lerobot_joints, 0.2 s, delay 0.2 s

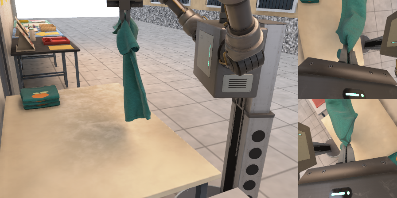R joints 136 28 -94 95 -67 50 -92, 469 -86 494, 0 50 -87, 100 0 0, 2. L joints -27 144 56 98 -50 62 83, 468 190 496, 0 -50 -86, -100 0 0, 5. Torso joints 708. Base. Camera 458 1121 583, -7 -93 -36, -100 7 1
{"right_j1.pos": 135.9, "right_j2.pos": 28.4, "right_j3.pos": -93.7, "right_j4.pos": 94.7, "right_j5.pos": -67.4, "right_j6.pos": 49.9, "right_j7.pos": -92.0, "right_grip.pos": 2, "left_j1.pos": -27.4, "left_j2.pos": 143.7, "left_j3.pos": 56.4, "left_j4.pos": 97.9, "left_j5.pos": -49.9, "left_j6.pos": 62.0, "left_j7.pos": 82.7, "left_grip.pos": 4, "t1.pos": 708.4, "forward.pos": 0.0, "left.pos": 0.0, "turn_left.pos": 0.0}

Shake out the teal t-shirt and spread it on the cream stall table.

{"right_j1.pos": 135.8, "right_j2.pos": 28.2, "right_j3.pos": -93.9, "right_j4.pos": 94.4, "right_j5.pos": -67.4, "right_j6.pos": 49.9, "right_j7.pos": -92.2, "right_grip.pos": 0, "left_j1.pos": -27.6, "left_j2.pos": 144.0, "left_j3.pos": 56.2, "left_j4.pos": 97.5, "left_j5.pos": -49.8, "left_j6.pos": 62.0, "left_j7.pos": 82.6, "left_grip.pos": 0, "t1.pos": 708.4, "forward.pos": 0.0, "left.pos": 0.0, "turn_left.pos": 0.0}
